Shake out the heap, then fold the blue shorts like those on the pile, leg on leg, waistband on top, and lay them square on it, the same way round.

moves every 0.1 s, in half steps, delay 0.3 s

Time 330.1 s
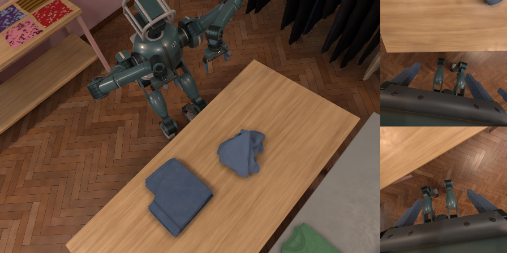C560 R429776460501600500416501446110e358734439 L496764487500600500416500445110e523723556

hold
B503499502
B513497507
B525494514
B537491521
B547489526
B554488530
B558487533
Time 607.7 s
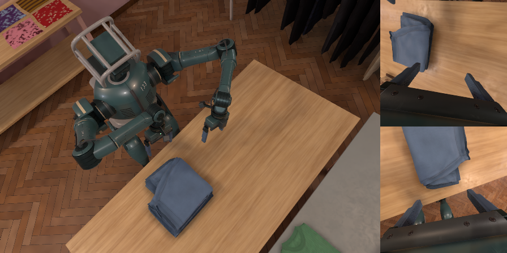C560 R425770377489596474431474433110e374710345 L487775393477594476567533566110e509731479

R455484478505500496500 L497492564507500493500
R461488480505500496500 L497494557506500494500
R470494483 L496498543505500496500
R481496488501500498500 L499500528504500498500
R492498495 L500500514
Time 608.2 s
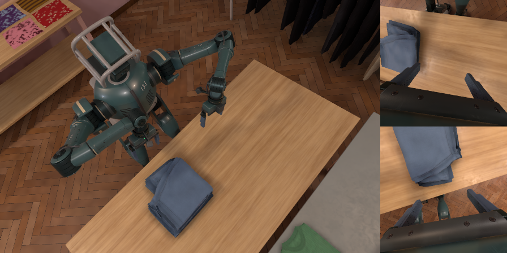C560 R412765370494598479430481432110e355710339 L487772412484597483570524568110e507731493

L500500504
hold
hold
hold
hold
R501500498
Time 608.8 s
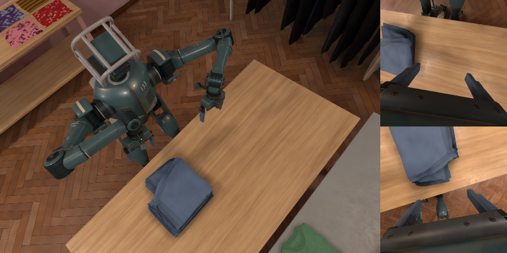C560 R408764368496598480429483431110e348712337 L486772418485598485570521568110e506732498

hold
hold
hold
hold
hold
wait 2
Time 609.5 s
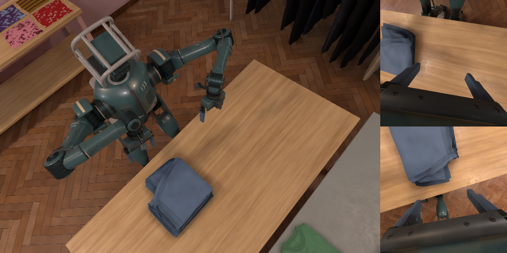C560 R408764368495598480429483431110e349712337 L486772417485598485570521568110e506732498

hold
hold
hold
hold
hold
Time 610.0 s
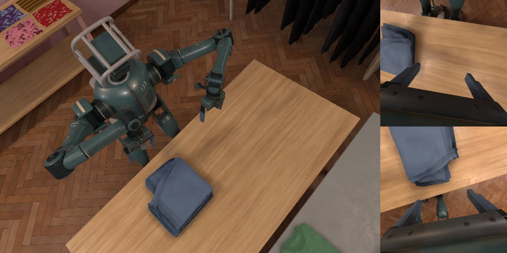C560 R408764368495598480429483431110e349712337 L486772417485598485570521568110e506732498

done
